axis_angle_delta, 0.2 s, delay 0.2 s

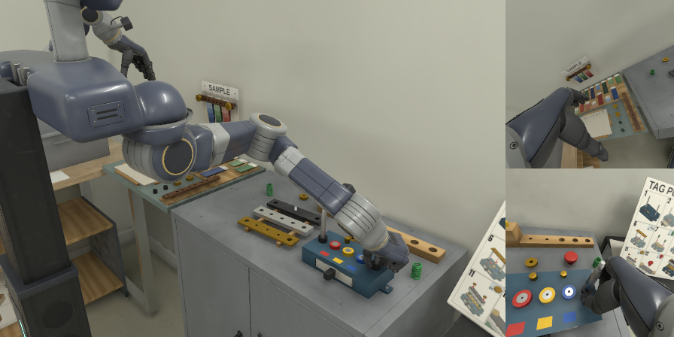R 486 -426 961, 16 34 -93, 88 -48 -3, 9, tips 15 29 124, 16 62 125, 7 45 63, -10 42 56, -22 42 51. L 323 330 1303, 0 -1 -100, -97 -26 0, 96, tips 15 12 123, 21 -106 124, 4 -106 125, -13 -107 122, -28 -104 102. Base. Camera -254 -840 1555, 60 69 -40, 74 -67 -2

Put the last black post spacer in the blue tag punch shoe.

right position: 0.0 0.0 -0.1; rotation: -0.99 0.07 0.09 0.1; gripper: 0.8; thumb: 0.0 -0.2 0.0; index: 0.0 0.1 0.0; middle: 0.0 0.0 0.1; ring: 0.0 0.0 0.0; little: 0.1 -0.1 0.1
base: 0.0 0.0 0.0
